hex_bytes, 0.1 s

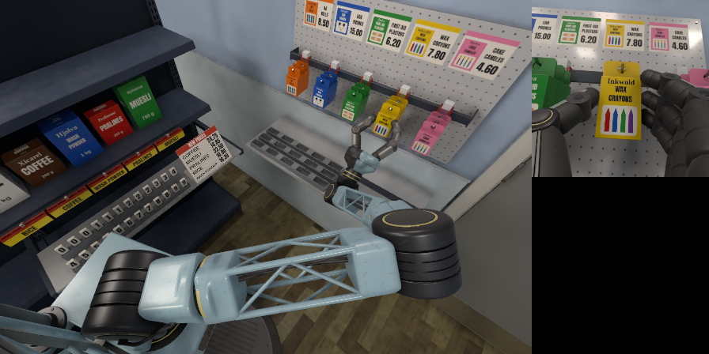R 368 548 645, 49 -65 58, 75 -3 -66, 53, tips 0 -39 176, 30 34 178, 0 37 178, -30 37 178. Base. Camera 835, -3 78 62, 100 4 0

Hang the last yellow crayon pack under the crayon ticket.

7F87FD800800800800A938008008008007E78008008187FF80080C808800800800
